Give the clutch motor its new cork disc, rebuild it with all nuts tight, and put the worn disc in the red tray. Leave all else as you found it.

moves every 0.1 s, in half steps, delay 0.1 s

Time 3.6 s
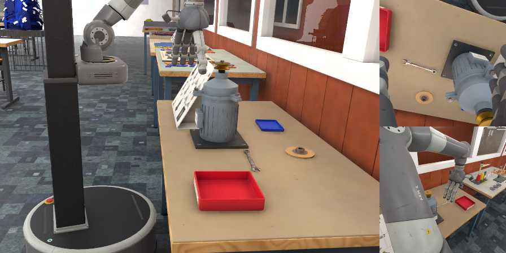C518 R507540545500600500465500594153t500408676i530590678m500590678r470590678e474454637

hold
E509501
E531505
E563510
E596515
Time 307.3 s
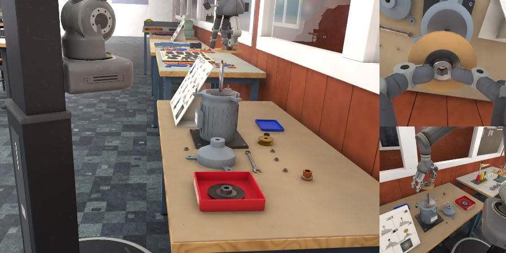C518 R539529587501600500475500597022t500476658i530600675m500521660r470599675e461419542

R483536506
R492524503
hold
R498498500
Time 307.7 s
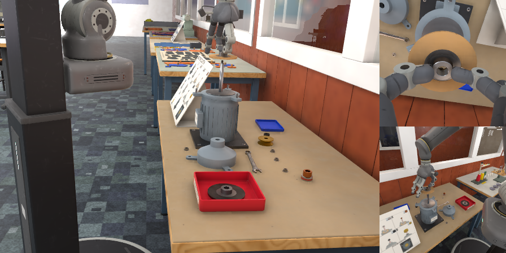C518 R535535589500600500475500597022t500476658i530600675m500521660r470599675e461419543

hold
R500502500
R502514500t500513493m500482492
R502524498
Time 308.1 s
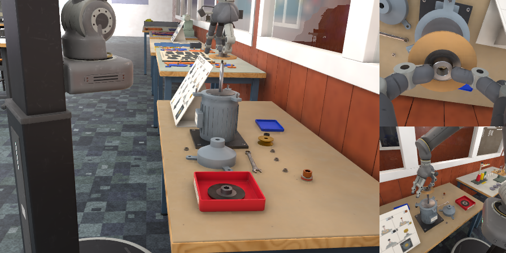C518 R535535589500600500475500597022t500476658i530600675m500521660r470599675e461419543

R502524498
R500518498
R498512500
R500510500
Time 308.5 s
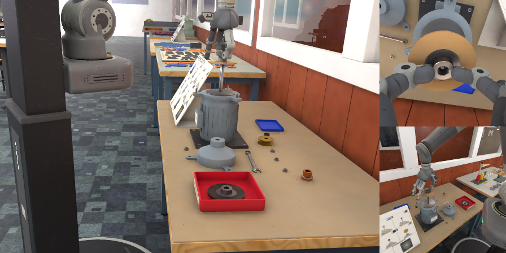C518 R535540589500600500475500597021t500477658i530600675m500522661r470599675e463421545

hold
hold
hold
R500522500
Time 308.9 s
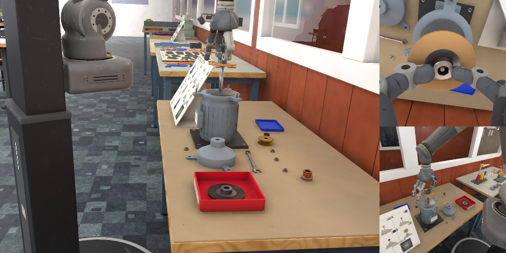C518 R535542589500600500475500597021t500477658i530600675m500522661r470599675e463421545

R500546500
R502556500t500511493m500482490
R502558502
R502558502
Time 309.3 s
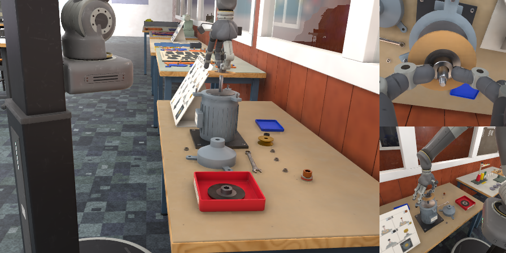C518 R535550589500600500475500597021t500477658i530600675m500522661r470599675e466423548

R502558502e518520526
R502550500e516518524
R502542500
R502532500
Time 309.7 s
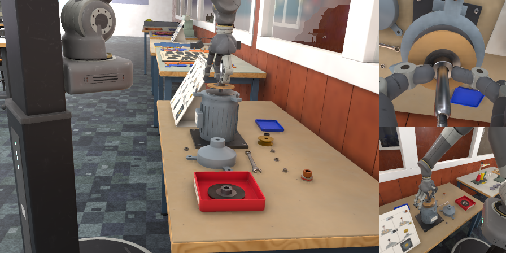C518 R535563589500600500475500597021t500477658i530600675m500521661r470599675e471427553

R502522500
R502510502
hold
hold
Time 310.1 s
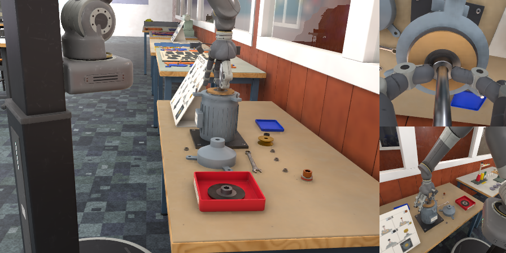C518 R535567589500600500475500597022t500476658i530600675m500521660r470599675e473429555

R502502500t500507496m500491496
Rt500501500m500499500
Rt500498500m500501500
Rt500497500m500503500
R500502500500500500500t500495500m500505500
Rt500491501i500507496m500509500r500507496
Rt500492500i500514491m500509500r500514491
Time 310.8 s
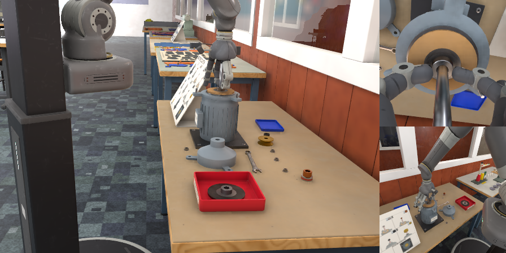C518 R535567589500600500475500597026t500474658i530600675m500523660r470599675e473429555

Ri500519487m500506500r500515491
R498500502i500517488r500514490
Ri500512491r500513490
R500500500i500507494r500510492
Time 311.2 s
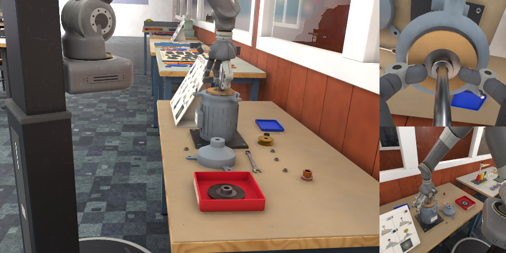C518 R535567589500600500475500597042t500467658i530617663m500532660r470614666e473429555

Rr500507494
hold
Ri500504496
Rr500502498
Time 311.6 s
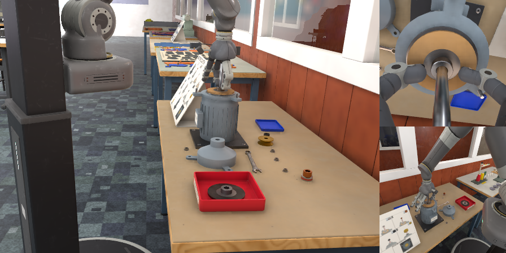C518 R535567589500600500475500597043t500466658i530621660m500532660r470624658e473429555

Rr500503497
hold
R500486500
R500462498
R500436498
R500414500
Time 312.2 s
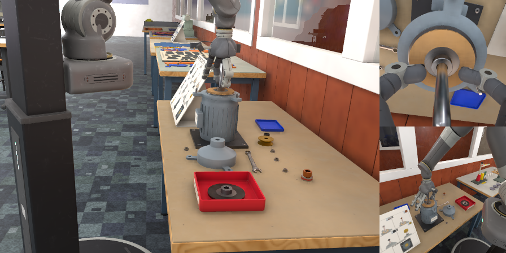C518 R535564589500600500475500597043t500466658i530622660m500532660r470622659e471428553

R500404502
R500402500
R504414496t500499500m500501500
R511434493
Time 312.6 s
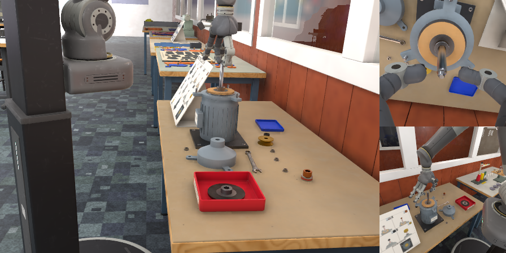C518 R535543589500600500474500597043t500466658i530622660m500532660r470622659e463421545

R519458486
R530482477
R543504468
R554528457
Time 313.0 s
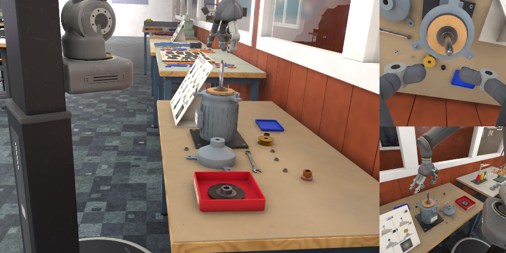C518 R538533587500600500475500597044t500465658i530622660m500532660r470622659e462420542

R561546450
R564556444e549526515
R562560442
R562560442
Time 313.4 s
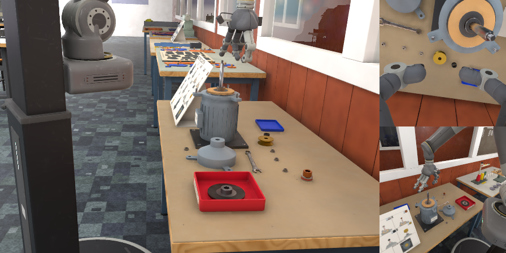C518 R552542575499600500475500597044t500465658i530622660m500532660r470622659e472424544

R560562439
R556562437
R554562437
R552562437
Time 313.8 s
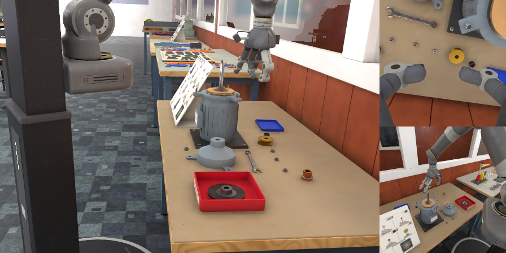C518 R564554563499600500475500597044t500465658i530622660m500532660r470622659e485432544

R550562434
R550562434
R549562432e554546483
R547562432
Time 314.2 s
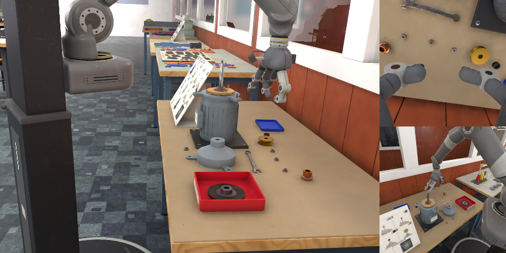C518 R577570547499600500475500597044t500465658i530622660m500532660r470622659e498441541

R543562430
R543562428
R541560426
R539560427
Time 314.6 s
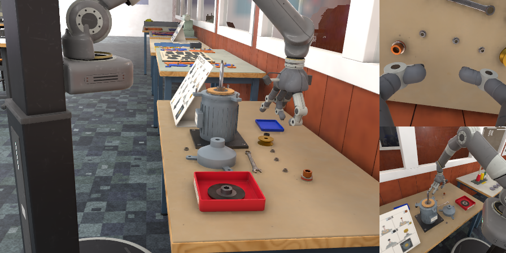C518 R587584531499600500475500597044t500465658i530622660m500532660r470622659e510453535

R537560427
R535560427
R528552434
R521542446
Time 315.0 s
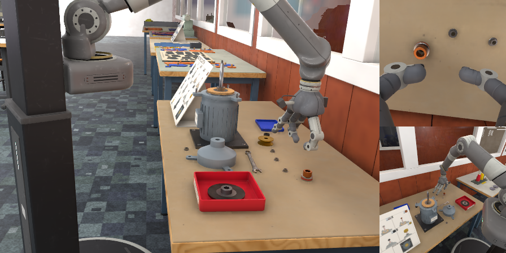C518 R594596517499600500475500597044t500465658i530622660m500532660r470622659e520466525

R515526465
R507510487
R500500498
hold
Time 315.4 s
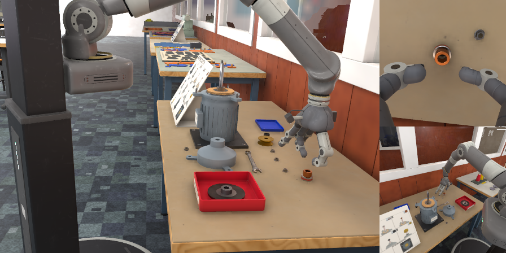C518 R599604507499600500475500597044t500465658i530622660m500532660r470622659e523473520

hold
R500524500e505516507
R500548502e511534507
R500556502
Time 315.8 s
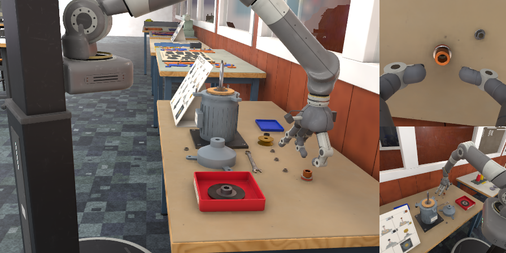C518 R599604507500600500475500597044t500465658i530622660m500532660r470622659e524474520

R500548498
R500536498
R500522500
R500510502
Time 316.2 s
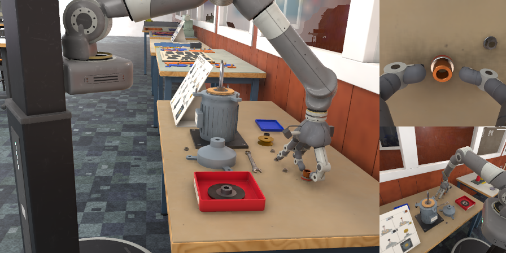C518 R599616507500600500475500597044t500465658i530622660m500532660r470622659e526482520

hold
hold
Rt500506500i500503497m500496500r500503497
R498500500t500514500m500488500
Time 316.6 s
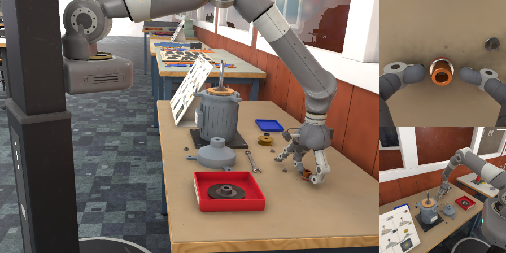C518 R599618507500600500475500597044t500465658i530622660m500532660r470622659e526483520

Rm500488500
R500500500t500511500m500488500r500503497
Rt500497499i500503497m500498498
Rt500498497i500501499m500495496r500501499
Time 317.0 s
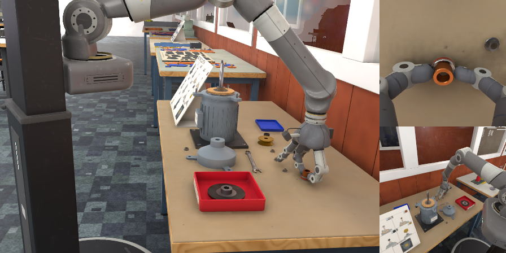C518 R599617507500600500475500597027t500475660i530621660m500525662r470621660e526482520

Ri500499500m500496496r500499500
R500500500t500503498m500495498r500499501
R500496500i500500499m500496500
Rt500504499i500502498r500501499
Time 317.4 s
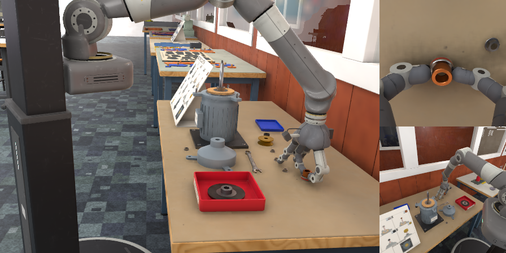C518 R599618507500600500475500597027t500473657i530616665m500522659r470617663e526482520

R500496500t500504499i500502498m500494499r500499500
Rt500505498i500503498m500493497r500498502
Rt500506498i500502498m500492496r500495503
Ri500502498m500491496r500493505
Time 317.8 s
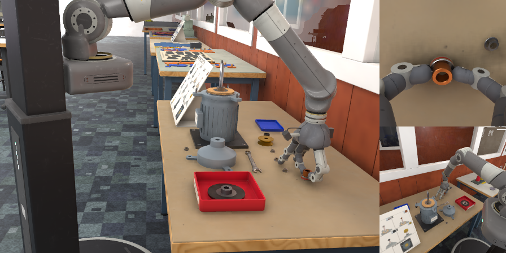C518 R599617507500600500475500597026t500473658i530613667m500523660r470617663e526482520

Rt500507497i500501499m500490495
R500498500i500502499m500489495r500493505
R500490500t500508497i500502498m500488495r500493504
R500482500i500501499m500487494
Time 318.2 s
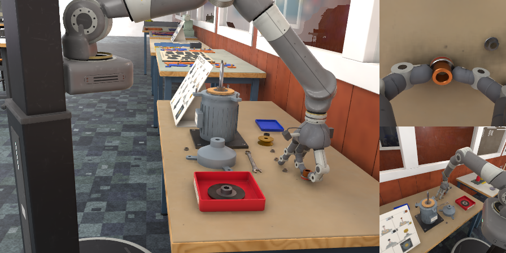C518 R599617507500600500475500597026t500474658i530611668m500523660r470609669e526482520

R500468500t500509496m500486493r500496502
R498456504i500494504m500485493r500494503
R493438515t500510495i500493504m500485492r500494503
R487424529i500493504m500484492r500493503
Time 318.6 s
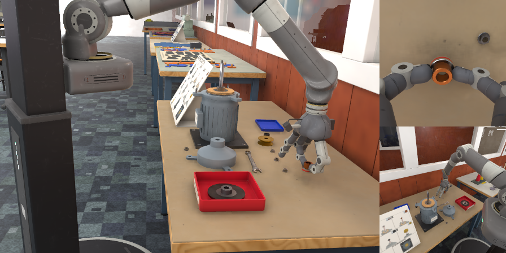C518 R598609507500600500475500597026t500474658i530609669m500523661r470602673e525477520

R482416546i500495503r500495502
R472420560i500494503r500496502
R465426569e459436546
R463432573e457442548
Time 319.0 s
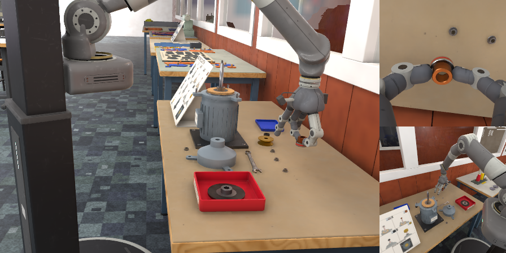C518 R594593517501600500475500597026t500474658i530603673m500523661r470596675e518462526

R461436577i500496502
R459436576
R455436574
R453438574i500497501
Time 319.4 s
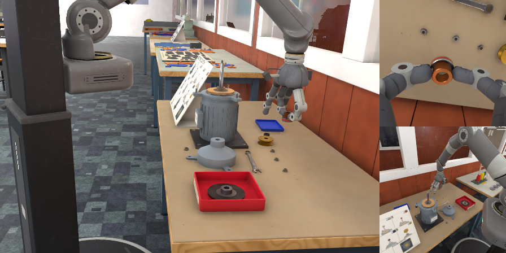C518 R584577535501600500475500597026t500474658i530597676m500523661r470595676e507449535

R451438572
R451438572
R447438569
R445438569e440460522
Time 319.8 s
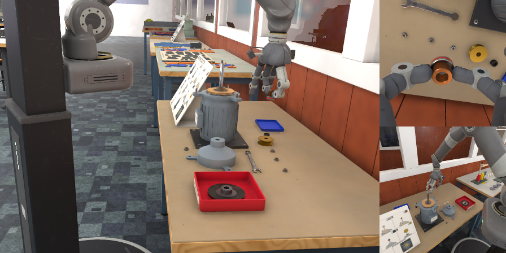C518 R573563551501600500475500597026t500474658i530594676m500523661r470595676e494438541

R445438567
R444438565
R442438563
R440438561
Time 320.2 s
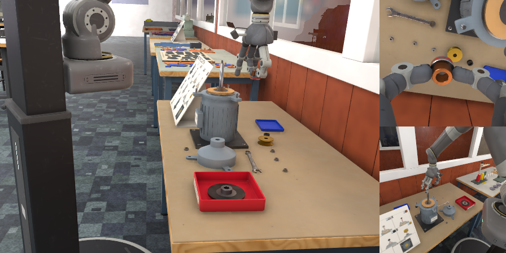C518 R561549566501600500475500597026t500474658i530594676m500523661r470595676e481429545

R438438560
R434440560
R436448556
R439460550
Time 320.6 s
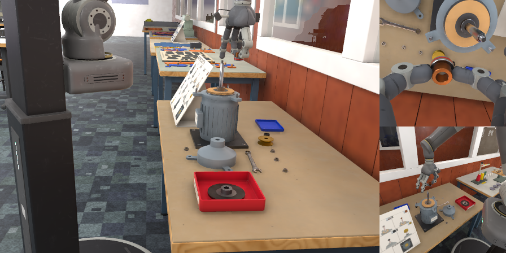C518 R546536580501600500475500597026t500474658i530594676m500523661r470595676e468422543

R448482541
R459500532
R474522520
R487532513
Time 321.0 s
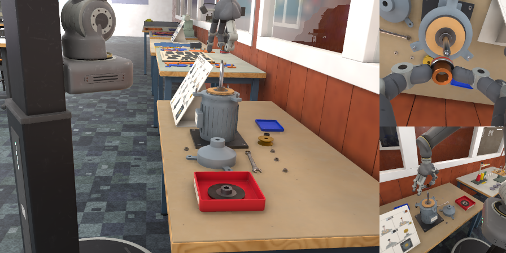C518 R536533587500600500475500597026t500474658i530594676m500523661r470595676e460419542

R493524505
hold
hold
R500498500
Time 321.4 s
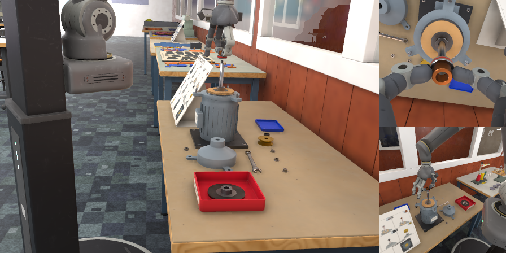C518 R534537589500600500475500597026t500474658i530594676m500523661r470595676e461420544

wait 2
R500498498
R502504498
R502518498
R502524500
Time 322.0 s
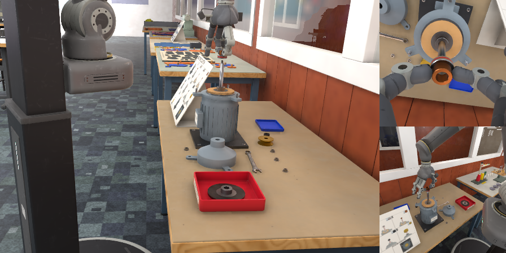C518 R534538589500600500475500597026t500474658i530594676m500523661r470595676e461420544

R502518500
R500512500
R500510498
R500508500
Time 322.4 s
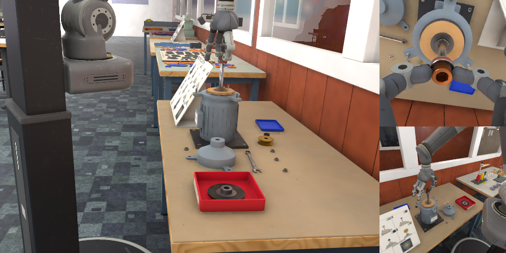C518 R535542589500600500475500597026t500474658i530594676m500523661r470595676e463421545

R500504500
hold
hold
R500518500
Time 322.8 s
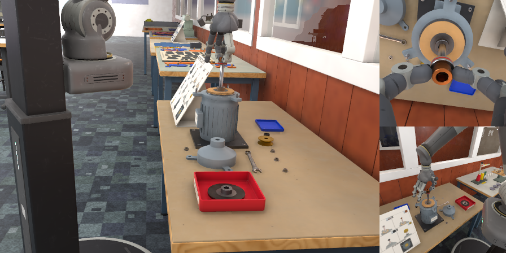C518 R535543589500600500475500597026t500474658i530594676m500523661r470595676e464421545

R500538500
R500548500e512514521
R500546500
R500546500
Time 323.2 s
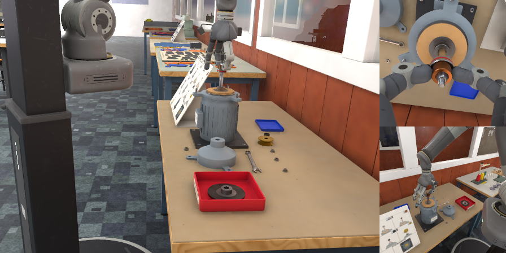C518 R535552589500600500475500597024t500474658i530594676m500522660r470595676e466423548

R500546498
R500540498
R500530500
R500522500
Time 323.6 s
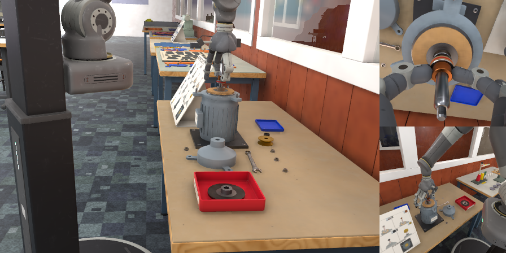C518 R535560589500600500475500597024t500474658i530594676m500522660r470595676e470427552

R500514500
R500508500
hold
hold
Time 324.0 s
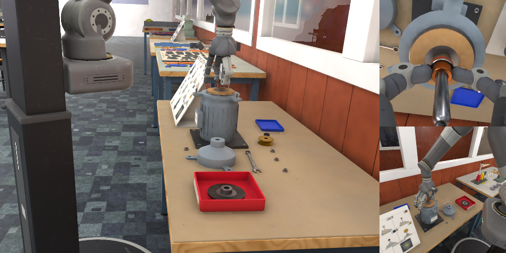C518 R535564589500600500475500597024t500474658i530594676m500522660r470595676e471428553

hold
Rt500505498m500492497
Rt500501500m500499500
Rt500498500m500501500
Rt500497500m500503500
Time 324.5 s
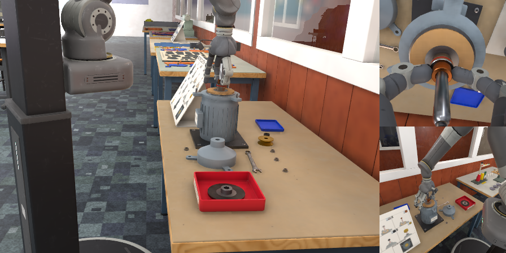C518 R535564589500600500475500597024t500474659i530594676m500521660r470595676e471428553

Rt500495500m500505500
Rt500492500i500509496m500509500r500508496
Rt500492500i500519490m500509500r500519490
Rt500495500i500520489r500520488
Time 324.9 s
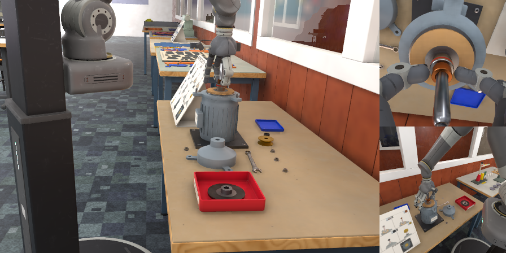C518 R535564589500600500475500597036t500469658i530599675m500528660r470598674e471428553

Ri500515490r500517489
Rt500499500i500509493r500512491
Ri500505496r500509492
Ri500507495
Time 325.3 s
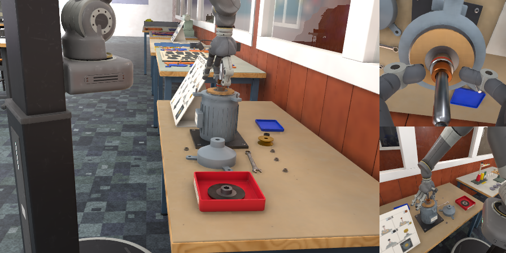C518 R535564589500600500475500597045t500465658i530615665m500533660r470620661e471428553

Rr500503497
Ri500505496
Ri500505496
R500486500i500504496
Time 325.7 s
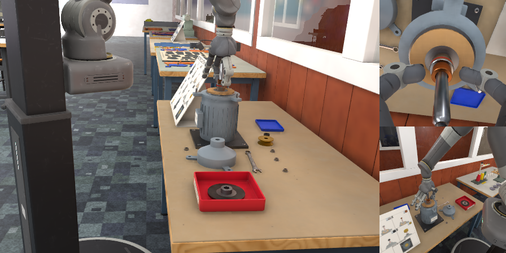C518 R535564589500600500475500597045t500465658i530621660m500533660r470621661e471428553

R500462500r500505496
R500442498i500503497
R500430500r500503497
R500424500
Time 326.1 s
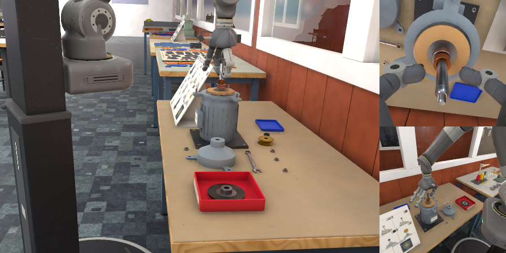C518 R535554589500600500474500597045t500465658i530621660m500533660r470624657e468425550

R500422500i500505496
R500428496
R503438492i500503497
R505458492i500500499
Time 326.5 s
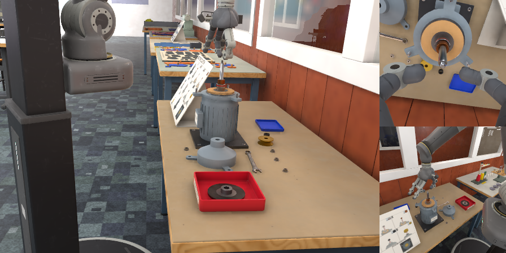C518 R535540589500600500475500597045t500465658i530624657m500533660r470625657e462420544

R502482496
hold
Ri500501500
Ri500500501
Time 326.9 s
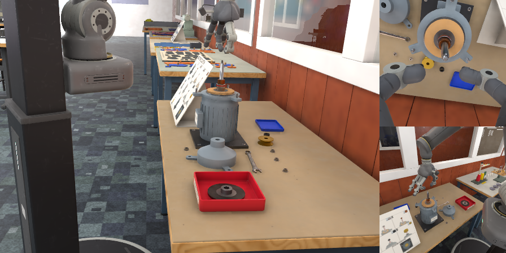C518 R535534588500600500475500597045t500465658i530624657m500533660r470625657e460419542

Rt500498502i500498502m500503502r500498501
Rt500487513i500489509m500515512r500491508
Rt500466520i500481514m500536519r500479515
Rt500453517i500473517m500544516r500472518
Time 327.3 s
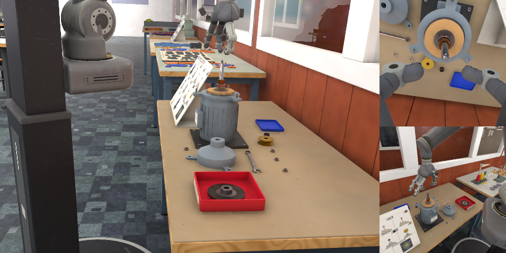C518 R535534588500600500475500597052t500462661i530622659m500537664r470622659e460419542

Rt500456507i500474515m500537507r500473515
Ri500482509
Rt500486497m500511499
Rt500495498i500497501m500507499
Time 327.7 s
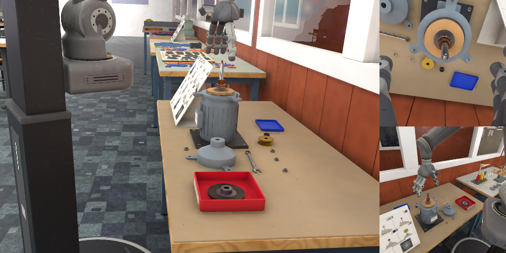C518 R535534588500600500475500597151t500410677i530592678m500585679r470592678e460419542

hold
R509504491500506500500t500501500i500499500m500500499
R523510474500518500500t500503502i500498501m500497501r500498501
R536518455500534500500t500501500i500499500m500500499r500499500
